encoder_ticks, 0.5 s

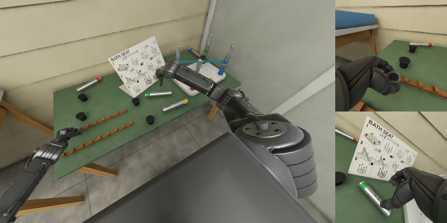R joints 42 45 -41 95 32 -64 47, 624 -259 184, 16 11 -98, 98 -15 14, 49, tips 12 7 105, 18 69 105, 3 69 105, -11 68 103, -23 70 91. L joints 25 50 -46 93 13 -37 109, 593 280 76, 44 -51 -74, -76 -65 0, 28, tips 13 -18 105, 20 -58 105, 6 -59 105, -8 -35 47, -18 -35 43. Torso joints 654. Base. Camera 116 -35 652, 49 -28 -82, -49 -87 0
2527,2555,1580,3134,2416,1319,2588,49,12,7,105,18,69,105,3,69,105,-11,68,103,-23,70,91,2330,2621,1529,3101,2191,1628,3288,28,13,-18,105,20,-58,105,6,-59,105,-8,-35,47,-18,-35,43,654,0,0,2048

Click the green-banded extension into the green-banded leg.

2592,2345,1521,2736,2277,1357,2619,44,12,11,105,18,68,105,4,68,105,-11,68,102,-23,70,92,2328,2621,1530,3103,2191,1628,3289,13,13,-30,102,19,-54,104,5,-52,103,-9,-35,47,-18,-35,43,654,0,0,2048
